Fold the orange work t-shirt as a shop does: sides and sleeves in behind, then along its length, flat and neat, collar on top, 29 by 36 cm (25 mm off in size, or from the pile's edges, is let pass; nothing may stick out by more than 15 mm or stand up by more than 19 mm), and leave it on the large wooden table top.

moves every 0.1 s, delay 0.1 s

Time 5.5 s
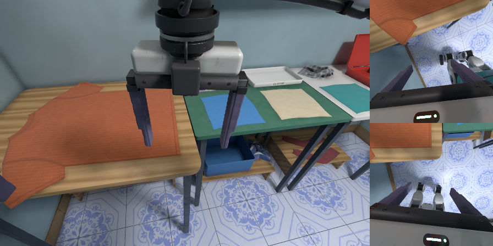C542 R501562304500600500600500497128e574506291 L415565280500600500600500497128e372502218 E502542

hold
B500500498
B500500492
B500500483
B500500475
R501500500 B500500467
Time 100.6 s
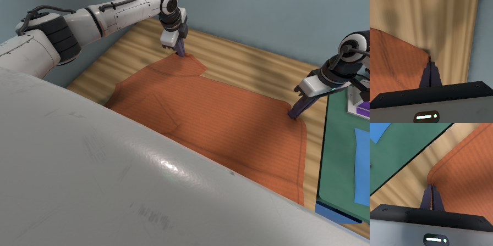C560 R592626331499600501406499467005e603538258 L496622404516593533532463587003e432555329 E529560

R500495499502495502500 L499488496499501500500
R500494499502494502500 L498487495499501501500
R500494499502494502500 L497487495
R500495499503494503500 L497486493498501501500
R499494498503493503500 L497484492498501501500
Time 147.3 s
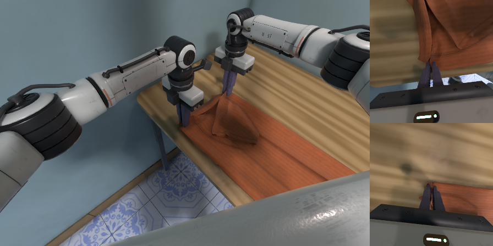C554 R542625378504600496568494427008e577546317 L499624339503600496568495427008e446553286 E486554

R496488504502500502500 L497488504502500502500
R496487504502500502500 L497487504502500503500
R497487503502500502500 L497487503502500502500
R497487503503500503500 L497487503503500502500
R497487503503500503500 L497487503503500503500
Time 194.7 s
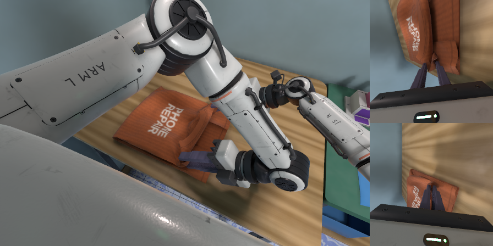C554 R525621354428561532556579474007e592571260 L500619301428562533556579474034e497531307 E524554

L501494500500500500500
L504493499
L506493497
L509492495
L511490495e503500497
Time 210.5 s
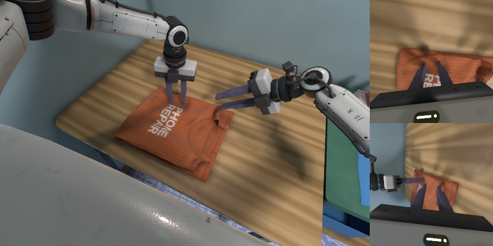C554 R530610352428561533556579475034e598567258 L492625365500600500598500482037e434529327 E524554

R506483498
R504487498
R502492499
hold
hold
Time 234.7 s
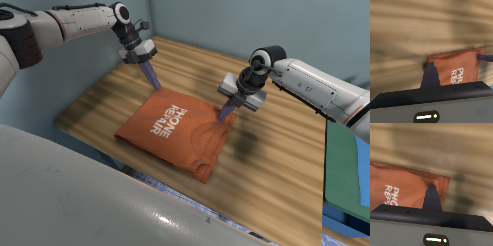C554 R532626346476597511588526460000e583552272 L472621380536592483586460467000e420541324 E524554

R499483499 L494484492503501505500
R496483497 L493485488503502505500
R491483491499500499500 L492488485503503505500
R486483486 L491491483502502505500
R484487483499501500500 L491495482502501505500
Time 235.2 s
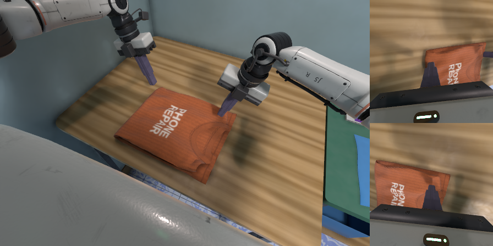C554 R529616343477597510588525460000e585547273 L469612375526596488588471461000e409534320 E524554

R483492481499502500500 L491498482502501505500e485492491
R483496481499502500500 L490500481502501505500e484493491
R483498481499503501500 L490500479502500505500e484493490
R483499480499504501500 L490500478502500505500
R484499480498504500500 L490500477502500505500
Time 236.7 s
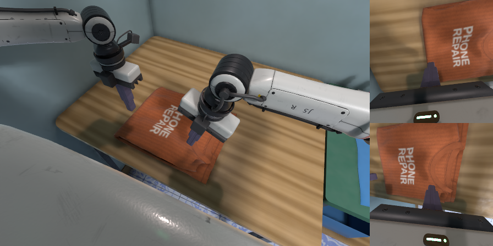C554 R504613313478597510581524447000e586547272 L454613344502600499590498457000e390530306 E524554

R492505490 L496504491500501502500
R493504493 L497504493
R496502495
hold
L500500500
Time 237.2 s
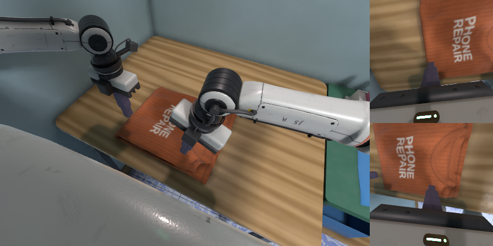C554 R500616307478597510581524447000e585549273 L452615340499600500590501456000e388531305 E524554

hold
hold
R499501500500500501500 L499501498
R497502500 L498503496
R496503500 L498505495
R496503499 L497506495
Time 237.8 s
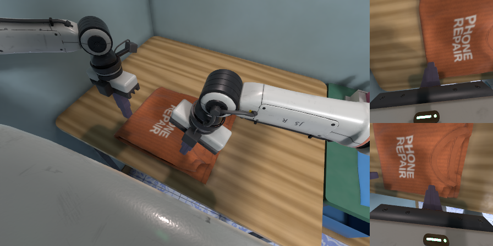C554 R499616307477597510581525447000e584549273 L452616339499600500590500456000e388532304 E524554

R496504499501500501500 L497508495
R497506499 L498509496
R498507500 L499510497
R499507500 L500511499
R499507500 L500512499
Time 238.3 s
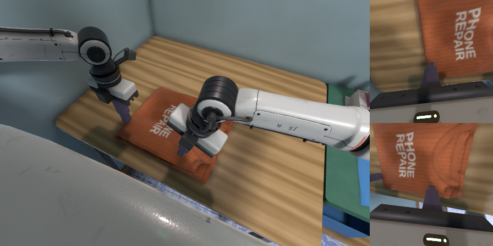C554 R497619307476597511581526447000e584551273 L451620337499600500590500456000e387533303 E524554

R499508500 L499512499
R499507500 L500511500e500500502
R500506500 L500510500e501499502
R500506500 L500508500e501500502
R500505500 L499507500e501501501
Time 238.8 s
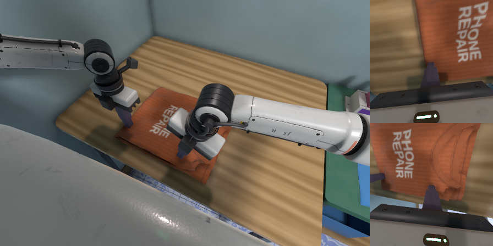C554 R497623307476597511581526447000e583553272 L451626336500600500590500456000e388534304 E524554

R500503500 L499506500500500500500
hold
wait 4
R500501501
R500502501
R500502500
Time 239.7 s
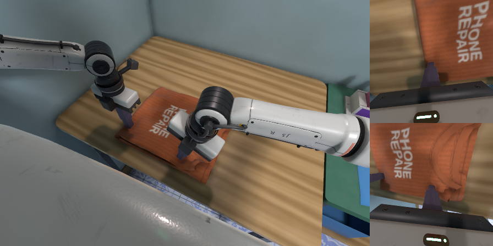C554 R497624307476596511581526447000e583553272 L451626337500600500590500456000e388534305 E524554

R501501499
R503501498
R504501498
R505502498
R506502497
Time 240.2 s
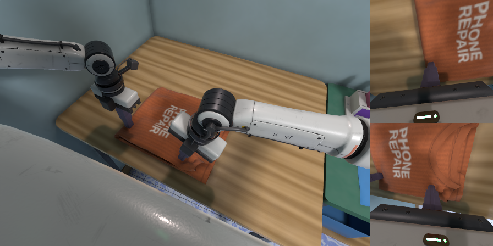C554 R498624306476596511581526447000e584554272 L451626337500600500590500456000e388534305 E524554

R506501497
R507501496
R508501496
R508501496
R508501495
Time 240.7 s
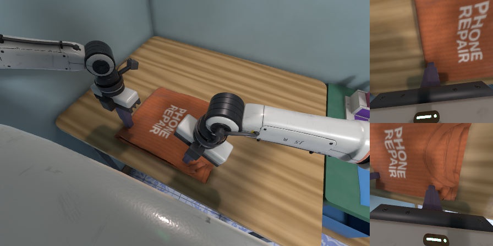C554 R502625304476596511581526447000e589554270 L451626337500600500590500456000e388534305 E524554

R508502495
R508502495
R508501495
R508501496
R508502496
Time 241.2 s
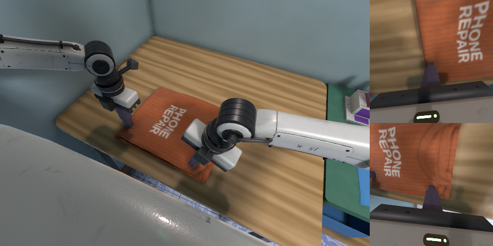C554 R507625301476596511581526447000e593554267 L451626337500600500590500456000e388534305 E524554

R507502496
R507501496
R506501497
R505502498
R504502498
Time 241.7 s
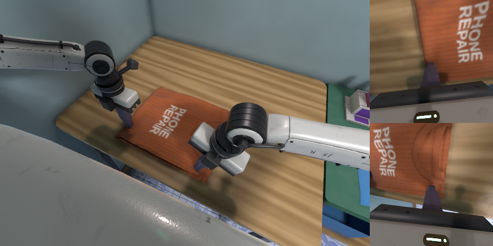C554 R510625299476596511581526447000e596554265 L451626337500600500590500456000e388534305 E524554

R503502498
R502502499
hold
R501501500
hold
hold
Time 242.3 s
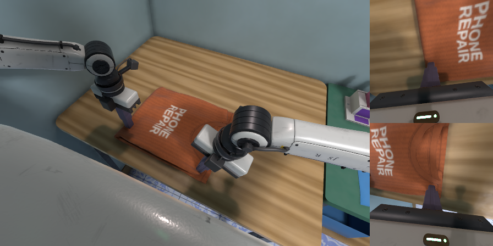C554 R512626298476596511581526447000e598554264 L451626337500600500590500456000e388533305 E524554

R500502501 L499500500
R500504501 L499495499
R500505500 L500490499
R500505500 L501484499499500499500
L501482499
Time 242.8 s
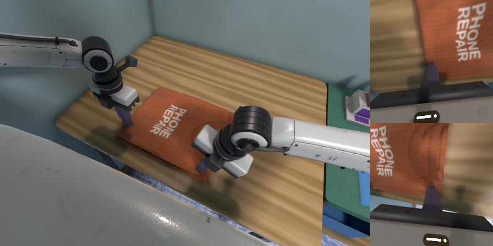C554 R512626298476596511581526447000e598554264 L451623336500600500590500456000e387533304 E524554

L502484498499500499500
L504487497499500498500
L506490494498500496500
L510492491497500495500
L514492489497500495500
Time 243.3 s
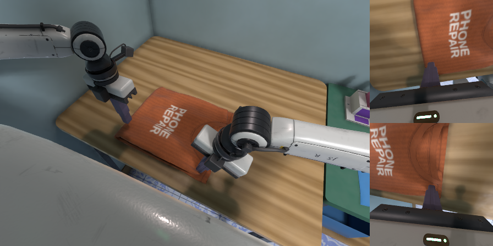C554 R512626298476596511581526447000e598554264 L453615334505600497590494456000e385532301 E524554

L518493485497500495500
L521494482497500494500
L523496481497500494500
L523498481496500494500
L524499482496500494500e505498505
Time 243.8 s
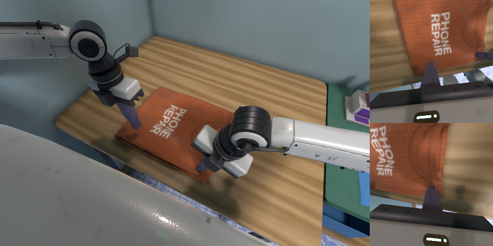C554 R512626298476596511581526447000e598554264 L464612325515599492588483457000e385532301 E524554

L523500483497500494500e505497505
L524502481497500494500
L524504481497500495500
L523505483497500495500
L521505485498500495500
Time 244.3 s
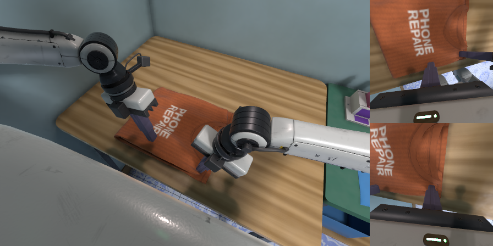C554 R512626298476596511581526447000e598554264 L477613315525596487586472458000e389532305 E524554

L518505487498500495500
L515506490498500495500
L510507494498500496500
L506509496
L504512498499500499500
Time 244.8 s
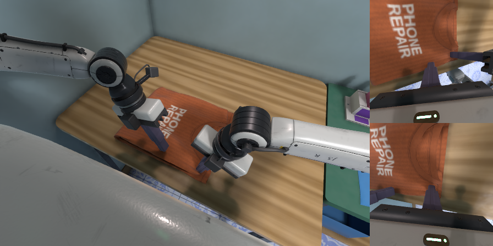C554 R512626298476596511581526447000e598554264 L486617309533593484584463459000e392534308 E524554

L502515499
L501514500
L501512500
L500507500
hold
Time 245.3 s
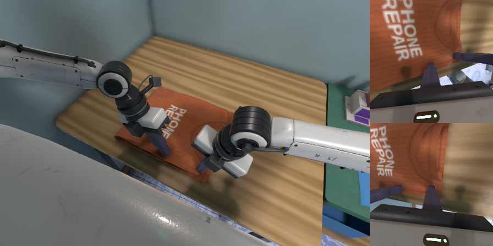C554 R512626298476596511581526447000e598554264 L487623308533593483583463459000e394536310 E524554

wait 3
L500501501
L500502501
L500503500
hold
L498501501
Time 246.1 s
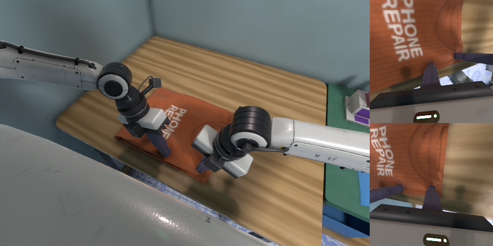C554 R512626298476596511581526447000e598554264 L486624308533593483583463459000e394537310 E524554

L496501502501501500500
L495502504
L494502504501500501500
L492501505501499502500
L491501505501500502500
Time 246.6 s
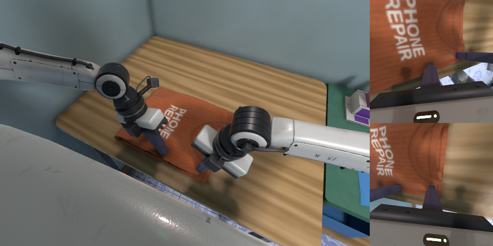C554 R512626298476596511581526447000e598554264 L484624310533593484583464458000e392537309 E524554

L490502506501500502500
L490502506501500503500
L489501507501500503500
L488501508501500503500
L487502507502500503500
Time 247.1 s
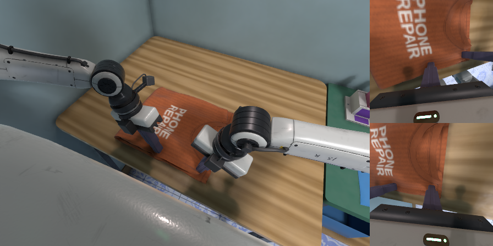C554 R512626298476596511581526447000e598554264 L478624313528595486585468458000e390536306 E524554

L486503508502500503500
L485503508501500503500
L486501508501500503500
L485501509502500503500
L484501510502500504500
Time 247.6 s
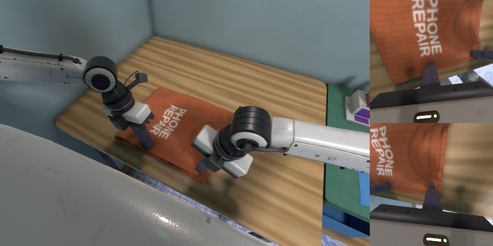C554 R512626298476596511581526447000e598554264 L472625316524596488586473457000e387536304 E524554

L485500510502500504500
L485501509502500504500
L485501509502500503500
L485500508501500503500
L484500508501500504500
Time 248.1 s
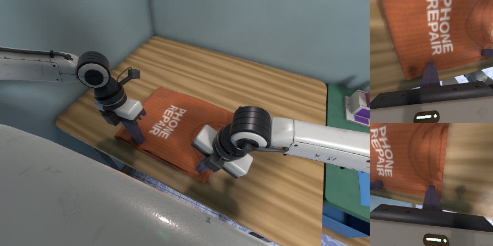C554 R512626298476596511581526447000e598554264 L463625321518598492587480456000e384535300 E524554

L485500508502500504500
L486500508502500503500
L487500508502500503500
L487500507501500503500
L488501506501500503500
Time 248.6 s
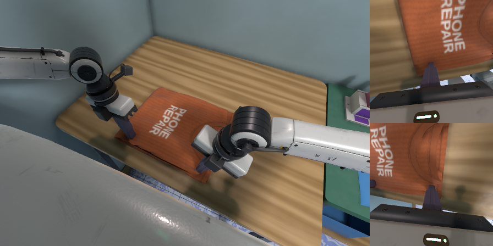C554 R512626298476596511581526447000e598554264 L455624325512599495589487456000e382535298 E524554

L489501506
L490500506501500502500
L490500506501500503500
L491501505501500502500
L492501505501500502500
